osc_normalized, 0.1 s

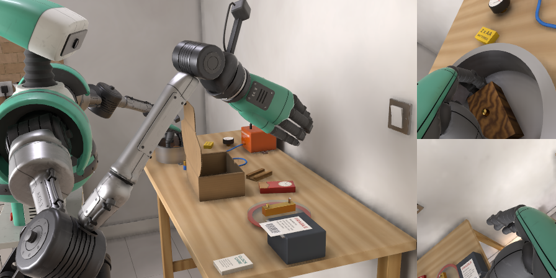R 439 -349 455, 36 82 -45, 77 -53 -35, 96, tips 15 -12 123, 21 106 124, 4 106 125, -13 107 122, -28 104 102. L 422 784 29, 0 -1 -100, -73 -69 0, 74, tips 16 -2 125, 24 -91 126, 6 -91 125, -10 -43 56, -22 -42 51. Base. Camera 138 -1141 659, 21 93 -29, 97 -23 -4

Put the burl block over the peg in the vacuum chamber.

[0.000, 0.000, 0.000, 0.000, 0.000, 0.000, -1.00, 0.000, 0.000, 0.000, 0.000, 0.000, 0.000, 0.000, 0.000, 0.000, 0.000, 0.000, 0.000, 0.000, 0.000, 0.000, 0.000, 0.000, 0.000, 0.000, 0.000, 0.000, -0.12, 0.000, 0.147, 0.012, 0.006, -0.075, 0.000, 0.000, -0.075, 0.003, 0.000, 0.000, 0.000, 0.000, 0.000, 0.000, 0.000, 0.000, 0.000]
